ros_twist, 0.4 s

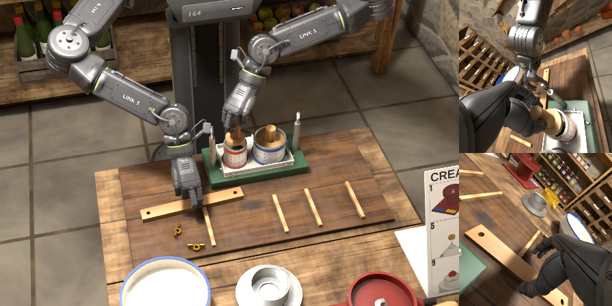R 553 -159 62, -7 0 -100, 99 8 -7, 56, tips 12 5 104, 20 73 106, 5 73 105, -9 34 56, -18 33 50. L 447 -29 174, -1 0 -100, -65 76 0, 19, tips 13 -21 104, 20 -52 106, 5 -53 105, -8 -36 47, -18 -35 43. Base. Camera 1569 -291 1258, -68 15 -72, 22 98 0

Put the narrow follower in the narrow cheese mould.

right_twist: {linear: {x: 0.000, y: 0.000, z: 0.000}, angular: {x: 0.00, y: 0.00, z: 0.00}}
right_gripper: {position: 0.056}
right_thumb: {thumb_x: 0.000, thumb_y: 0.000, thumb_z: 0.000}
right_index: {index_x: 0.000, index_y: 0.000, index_z: 0.000}
right_middle: {middle_x: 0.000, middle_y: 0.000, middle_z: 0.000}
right_ring: {ring_x: 0.000, ring_y: 0.000, ring_z: 0.000}
right_little: {little_x: 0.000, little_y: 0.000, little_z: 0.000}
left_twist: {linear: {x: 0.001, y: 0.002, z: -0.009}, angular: {x: -0.06, y: 0.04, z: 0.00}}
left_gripper: {position: 0.004}
left_thumb: {thumb_x: 0.000, thumb_y: 0.000, thumb_z: 0.000}
left_index: {index_x: 0.000, index_y: 0.000, index_z: 0.000}
left_middle: {middle_x: 0.000, middle_y: 0.000, middle_z: 0.000}
left_ring: {ring_x: 0.000, ring_y: 0.000, ring_z: 0.000}
left_little: {little_x: 0.000, little_y: 0.000, little_z: 0.000}
cmd_vel: {linear: {x: 0.000, y: 0.000}, angular: {z: 0.000}}
